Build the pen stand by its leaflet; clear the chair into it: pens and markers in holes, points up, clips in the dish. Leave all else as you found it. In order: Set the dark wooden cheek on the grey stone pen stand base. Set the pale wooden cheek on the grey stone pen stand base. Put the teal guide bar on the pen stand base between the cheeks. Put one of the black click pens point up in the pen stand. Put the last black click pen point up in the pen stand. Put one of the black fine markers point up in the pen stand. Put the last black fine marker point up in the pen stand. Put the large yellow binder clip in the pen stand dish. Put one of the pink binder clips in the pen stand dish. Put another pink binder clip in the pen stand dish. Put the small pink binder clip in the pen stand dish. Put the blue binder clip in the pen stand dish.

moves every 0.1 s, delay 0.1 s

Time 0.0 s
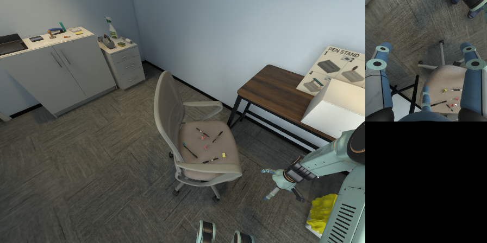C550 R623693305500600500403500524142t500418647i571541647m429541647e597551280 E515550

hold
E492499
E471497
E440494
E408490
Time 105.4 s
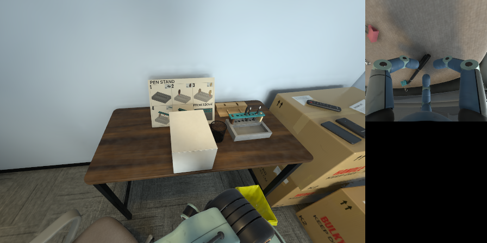C543 R412724196483598499505500400033t500475633i521512633m479512633e453588229 E442542

R500508500
R500505499
hold
hold
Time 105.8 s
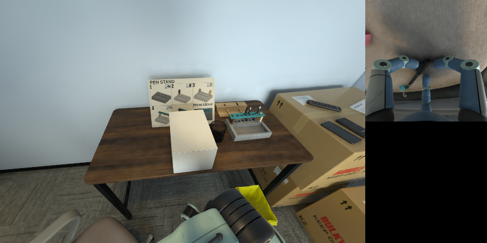C543 R412727196482598499505500400033t500475633i521512633m479512633e453590228 E442542

hold
R500502500
R500503500
hold
Ri501501501
R499502501
Ri502501501
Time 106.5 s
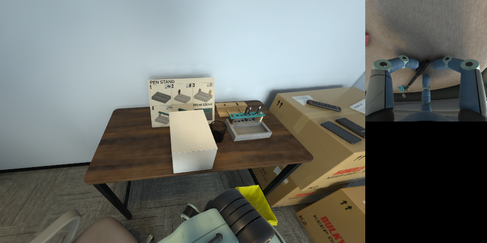C543 R412727196483598499505500400033t500475633i521512632m479512633e453590228 E442542

Rt500506500i497498501m504497500
Rt500505500
Rt500505500m504497500
Rt500503500i497498501m505497500
Rt500503500i497498501m505498500
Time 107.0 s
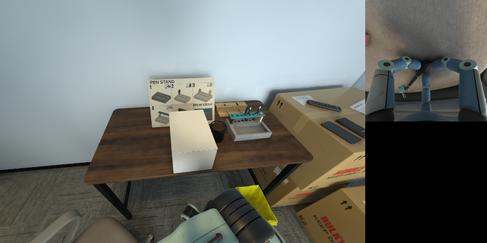C543 R412727196483598499505500400024t500480633i518510632m483510633e453590228 E442542

Rt500503500i497498501m505498500
Rt500504500i497498501m505497500
Rt500499500i497498501m505497500
Ri496498500m500499499
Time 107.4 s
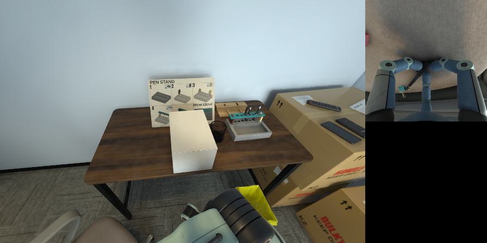C543 R412727196482598499505500400016t500483633i514509632m488508633e453590228 E442542

Ri496497500
Ri496497500
Ri496497500
Ri496497500
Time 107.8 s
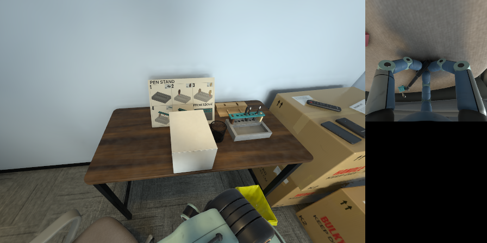C543 R412727196482598499505500400014t500481633i510506632m488507632e453590228 E442542

Rt500501500i500499500
R500501500t500504498i498498498m503498498
Rt500505497i497497496m505497497
R500499500i496497497
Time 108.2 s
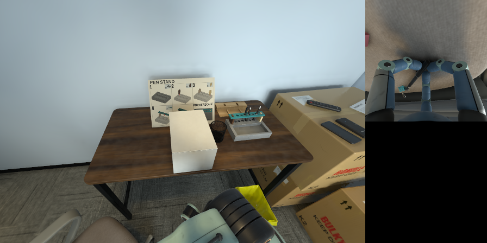C543 R412727196482598499505500400013t500482633i509506632m488507632e453590228 E442542

R500491502t500505497
R500481504t500506497i496497498
R499471509500502500500t500507496i497497498m503497498
R500465516499504500500
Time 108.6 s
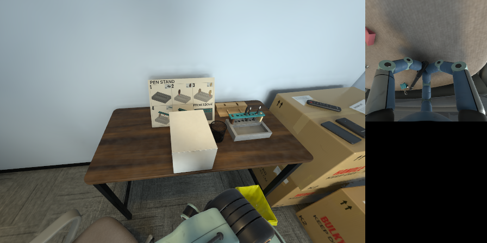C543 R412724197482598499505500400008t500482633i506504630m492506630e453586229 E442542

R499461527499506499500
R498458537499509499500t500507496i497497499m503495499
R499460545498512500500
R501463549497514500500
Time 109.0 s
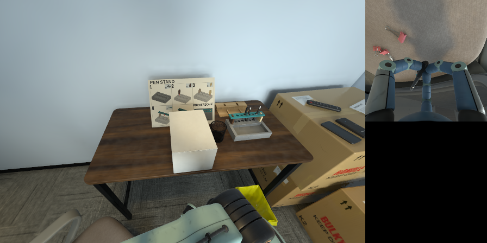C543 R412707208482598499496498400007t500483633i506504630m492506630e454570238 E442542

R503465551497515500500
R504466552498516500500
R506467553497517501500
R507468553497517501500t500507495i497496498m502495498
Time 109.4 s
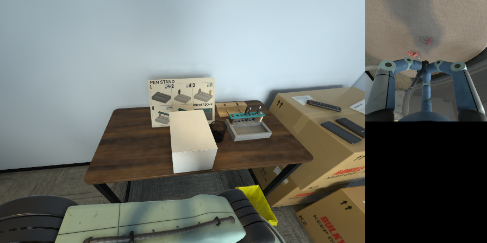C543 R412691230481598498474493404007t500483633i506504631m492506631e458553254 E442542

R508469552497517502500
R509469553497519503500
R511468553496520504500
R511468552496520504500
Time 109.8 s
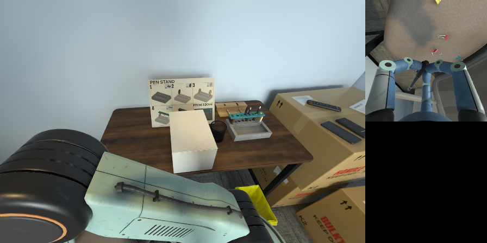C543 R415678253477597498450486414007t500483633i506504631m492505631e466539269 E442542

R511469551496520505500
R511469551496520506500t500508494i498496498m501495497
R511468552496521507500
R511468550497520508500
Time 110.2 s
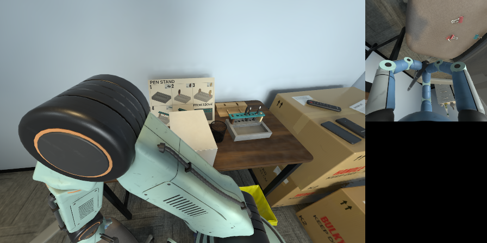C543 R420663276468595499428476434007t500483633i506504632m492505631e480527281 E442542

R511467549497520508500
R512466550497521509500
R514466550497521510500i499496498m501495498
R515466549498521510500
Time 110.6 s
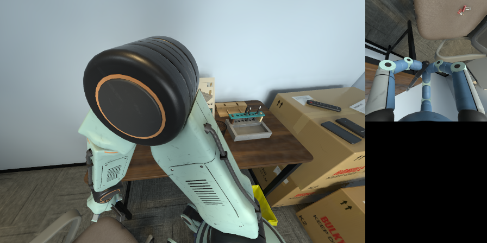C543 R424649297457590505416463460007t500483633i506505632m492505631e496519287 E442542

R517466549498522511500
R518466549498521511500
R521465549499521511500i500495499
R523465549499522512500
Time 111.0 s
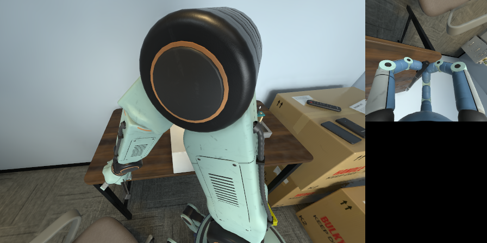C543 R432633321445582518416446493007t500483633i506505631m492505631e514512284 E442542

R526467546499522512500
R528467545499521512500
R530468545499521513500
R533470544499522513500
